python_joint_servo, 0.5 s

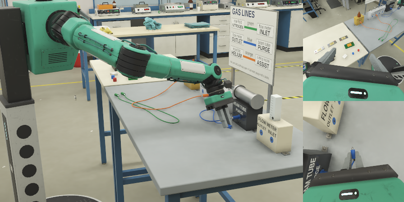R joints 41 76 -57 87 -129 77 99, 523 -693 49, 6 -46 -89, -99 -12 -1, 13. L joints -21 61 60 115 111 -88 133, 417 514 364, 57 -57 -59, -79 -58 -20, 110. Torso joints 736. Base. Camera -436 -1774 602, 48 83 -30, 86 -51 -3
right.servo_j([0.712, 1.322, -0.989, 1.512, -2.243, 1.340, 1.731])
right.gripper.move(0.013)
left.servo_j([-0.370, 1.065, 1.042, 2.000, 1.935, -1.538, 2.320])
left.gripper.move(0.110)
torso.move(0.736)
base.move(0.000, 0.000, 0.000)

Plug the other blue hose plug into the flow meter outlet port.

right.servo_j([0.637, 1.475, -1.004, 1.563, -2.156, 1.048, 1.388])
right.gripper.move(0.000)
left.servo_j([-0.370, 1.065, 1.041, 2.000, 1.934, -1.537, 2.320])
